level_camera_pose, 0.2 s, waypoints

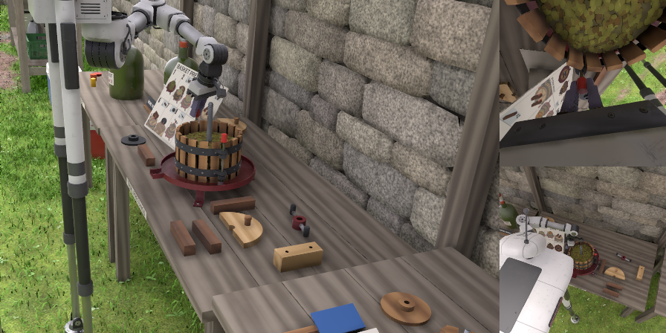R -140 582 1783, -26 94 20, -59 1 -81, 16. Base. Camera 794, 3 40 92, 100 -7 0
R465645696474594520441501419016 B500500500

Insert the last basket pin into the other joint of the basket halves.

R465645696474594520441501419028
